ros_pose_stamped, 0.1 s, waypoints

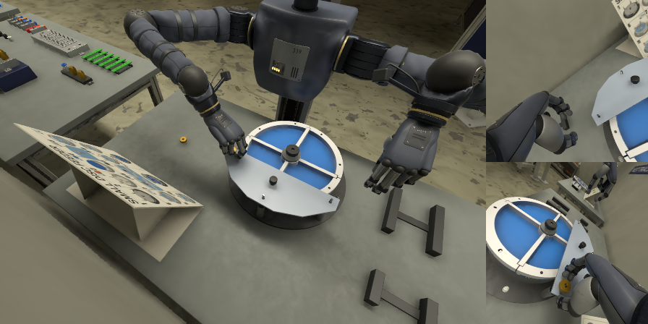R 457 -14 132, -1 -1 -100, 12 99 -1, 35, tips 15 22 124, 23 72 125, 7 72 125, -10 41 66, -21 39 60. L 440 350 243, 0 0 -100, -100 0 0, 31, tips 15 -24 124, 24 -70 126, 6 -70 125, -10 -40 66, -22 -39 59. Base. Camera 815 230 641, -52 -30 -80, -51 86 1
right_pose: {position: {x: 0.4567, y: -0.0137, z: 0.1319}, orientation: {x: -0.062, y: -0.998, z: 0.003, w: 0.003}}
right_gripper: {position: 0.0350}
right_thumb: {thumb_x: 0.0146, thumb_y: 0.0219, thumb_z: 0.1240}
right_index: {index_x: 0.0234, index_y: 0.0721, index_z: 0.1252}
right_middle: {middle_x: 0.0067, middle_y: 0.0718, middle_z: 0.1247}
right_ring: {ring_x: -0.0095, ring_y: 0.0406, ring_z: 0.0660}
right_little: {little_x: -0.0210, little_y: 0.0388, little_z: 0.0597}
left_pose: {position: {x: 0.4397, y: 0.3496, z: 0.2431}, orientation: {x: 0.708, y: -0.707, z: 0.000, w: 0.002}}
left_gripper: {position: 0.0309}
left_thumb: {thumb_x: 0.0152, thumb_y: -0.0240, thumb_z: 0.1240}
left_index: {index_x: 0.0238, index_y: -0.0702, index_z: 0.1257}
left_middle: {middle_x: 0.0064, middle_y: -0.0696, middle_z: 0.1251}
left_ring: {ring_x: -0.0098, ring_y: -0.0404, ring_z: 0.0662}
left_little: {little_x: -0.0216, little_y: -0.0395, little_z: 0.0594}
base: {forward: 0.0000, left: 0.0000, turn_left: 0.000}

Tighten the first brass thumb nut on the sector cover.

right_pose: {position: {x: 0.4582, y: -0.0139, z: 0.1311}, orientation: {x: 0.236, y: -0.972, z: 0.004, w: 0.002}}
right_gripper: {position: 0.0342}
right_thumb: {thumb_x: 0.0146, thumb_y: 0.0222, thumb_z: 0.1240}
right_index: {index_x: 0.0244, index_y: 0.0724, index_z: 0.1252}
right_middle: {middle_x: 0.0067, middle_y: 0.0719, middle_z: 0.1247}
right_ring: {ring_x: -0.0096, ring_y: 0.0406, ring_z: 0.0660}
right_little: {little_x: -0.0216, little_y: 0.0396, little_z: 0.0592}
left_pose: {position: {x: 0.4399, y: 0.3498, z: 0.2426}, orientation: {x: 0.708, y: -0.707, z: 0.000, w: 0.003}}
left_gripper: {position: 0.0311}
left_thumb: {thumb_x: 0.0144, thumb_y: -0.0239, thumb_z: 0.1240}
left_index: {index_x: 0.0238, index_y: -0.0708, index_z: 0.1257}
left_middle: {middle_x: 0.0064, middle_y: -0.0695, middle_z: 0.1250}
left_ring: {ring_x: -0.0098, ring_y: -0.0396, ring_z: 0.0656}
left_little: {little_x: -0.0215, little_y: -0.0395, little_z: 0.0592}
